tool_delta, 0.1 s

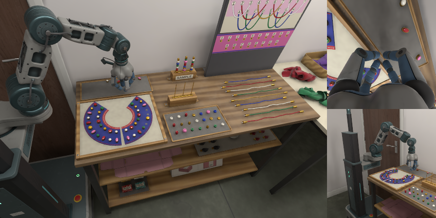R -158 724 801, -1 100 7, 89 -2 45, 18, tips 0 -19 157, 19 0 157, 0 18 157, -19 0 158. Base. Camera 787, 5 74 67, 100 -7 0

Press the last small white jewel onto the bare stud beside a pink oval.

R550475503499503482501t500500500i499500500m500501501r500500500 B500500500
